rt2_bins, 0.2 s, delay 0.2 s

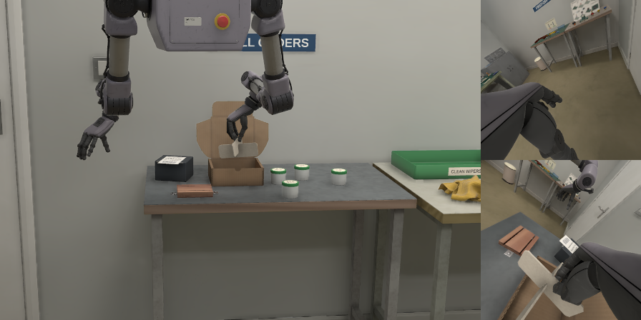R 459 -274 181, 1 -4 -100, 31 95 -4, 0, tips 15 40 124, 21 53 126, 5 51 125, -11 48 121, -28 48 110. L 478 280 151, 13 1 -99, 44 -90 4, 96, tips 15 12 123, 26 -105 124, 5 -106 125, -16 -106 122, -40 -102 103. Base. Camera -1981 490 671, 93 -30 -22, -30 -95 1

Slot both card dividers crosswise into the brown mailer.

0 130 128 126 125 129 108 255 128 128 128 128 128 128 128 128 128 128 128 128 128 128 128 128 128 128 128 128 128 0 128 128 128 128 128 128 128 128 128 128 128 128 128 128 128 128 128 128
